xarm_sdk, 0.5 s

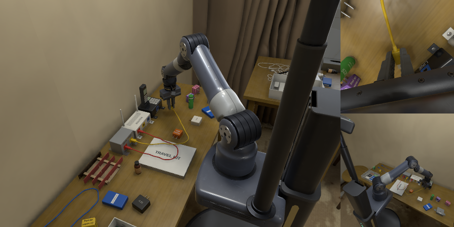R 496 -372 75, 0 -1 -100, 60 80 -1, 14. Base. Camera -10 667 894, 35 -72 -60, -91 -41 -4
arm.set_servo_cartesian([496.2, -372.3, 74.7, -179.6, 0.1, 143.1])
arm.set_gripper_position(106)
base.move(0.0, 0.0, 0.0)

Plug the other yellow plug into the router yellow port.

arm.set_servo_cartesian([509.9, -280.4, 113.2, -180.0, -0.5, 162.5])
arm.set_gripper_position(0)
